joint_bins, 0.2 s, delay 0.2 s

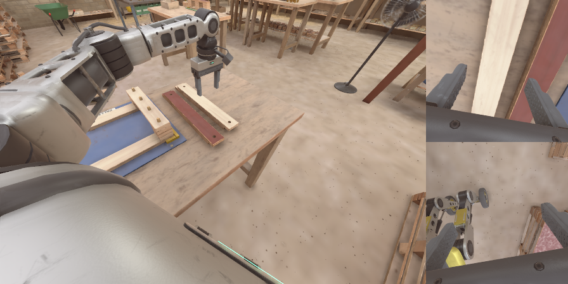R joints 28 123 -5 118 128 -97 21, 263 -386 312, 0 0 -100, 0 -100 0, 110. L joints 86 40 -81 64 84 -94 -89, 561 307 115, 0 0 -100, -93 38 0, 76. Torso joints 417. Base. Head 29 52. Camera 106 36 434, 54 30 -78, 48 -88 0

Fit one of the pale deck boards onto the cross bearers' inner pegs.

128 128 128 128 128 128 128 255 128 128 128 127 128 129 127 177 128 128 128 128 128 128
